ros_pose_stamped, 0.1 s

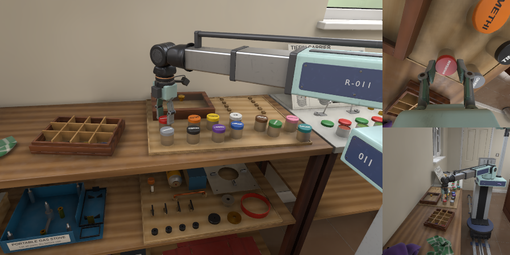R 516 -548 61, 0 0 -100, -51 86 0, 45. Base. Camera 641 278 487, -23 -84 -49, -97 24 4
pose: {position: {x: 0.5158, y: -0.5478, z: 0.0614}, orientation: {x: 0.267, y: -0.964, z: 0.001, w: 0.000}}
gripper: {position: 0.0450}
base: {forward: 0.0000, left: 0.0000, turn_left: 0.000}

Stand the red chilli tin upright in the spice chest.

pose: {position: {x: 0.5158, y: -0.5478, z: 0.0800}, orientation: {x: 0.267, y: -0.964, z: 0.001, w: 0.000}}
gripper: {position: 0.0353}
